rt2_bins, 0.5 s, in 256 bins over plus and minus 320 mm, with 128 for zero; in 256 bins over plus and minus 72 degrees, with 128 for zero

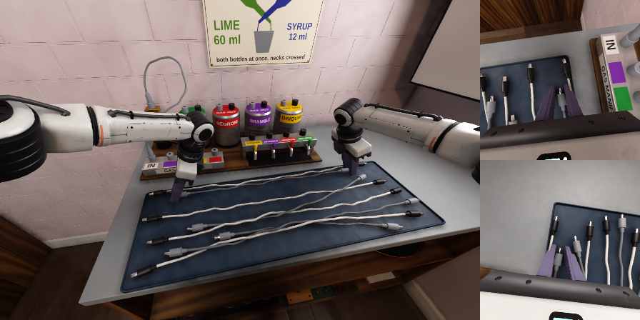R 588 -469 20, 4 -42 -91, -100 -8 0, 23. L 534 160 20, -4 42 -91, 100 9 0, 23. Base. Camera 154 -9 470, 76 -8 -65, -11 -99 0

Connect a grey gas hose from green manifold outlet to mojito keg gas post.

0 127 137 128 128 128 128 210 129 119 128 128 128 128 209 128 128 128
